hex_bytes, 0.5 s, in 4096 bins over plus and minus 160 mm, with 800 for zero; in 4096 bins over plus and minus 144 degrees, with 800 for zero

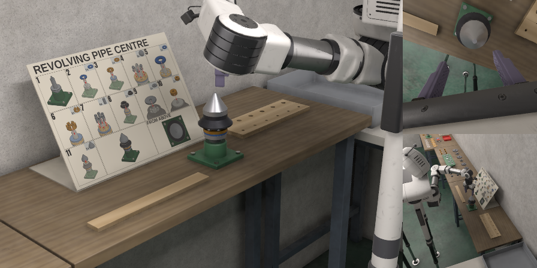R 41 448 1493, -1 100 1, 16 -1 99, 72. Base. Camera 1524, -1 37 93, 100 2 0

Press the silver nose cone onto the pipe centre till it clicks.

6AF72678180080080057C800800800
